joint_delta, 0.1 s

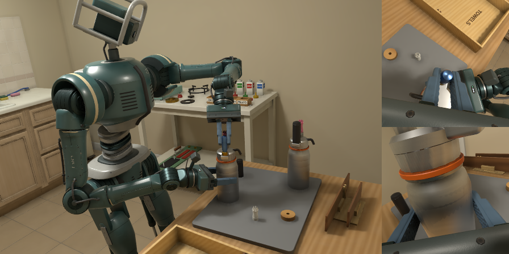R joints 2 16 -36 107 -138 21 -28, 449 34 104, 66 74 -16, 75 -66 0, 74. L joints 90 38 -91 112 -98 50 12, 461 -1 246, 26 -58 -77, -91 -42 1, 16. Torso joints 475. Base. Camera 909 -864 631, -52 79 -32, 85 53 -9

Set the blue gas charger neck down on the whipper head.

R500499501499500502501491 L500500500500500500500528 B500500500
